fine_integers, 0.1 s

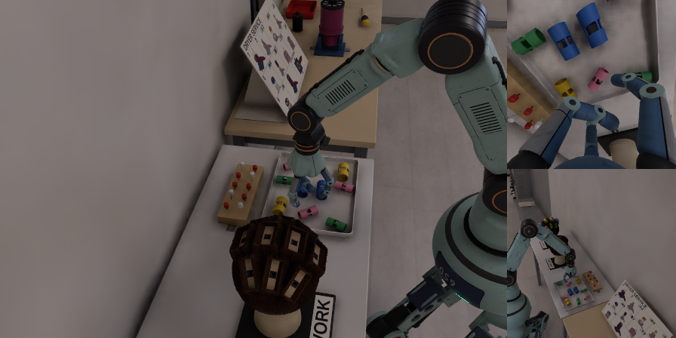R 267 -329 37, 0 0 -100, 7 100 0, 58, tips 0 29 102, 36 20 146, -36 21 146. Base. Camera 738 389 867, -31 -69 -65, -89 46 -5
26711,-32884,3719,1166,31382,-69,5830,0,2868,10227,3594,2045,14639,-3594,2059,14640,0,0,0

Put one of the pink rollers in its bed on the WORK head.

26619,-32992,3119,1165,31381,-70,5837,0,2858,10150,3606,2041,14633,-3655,2140,14712,0,-1,0
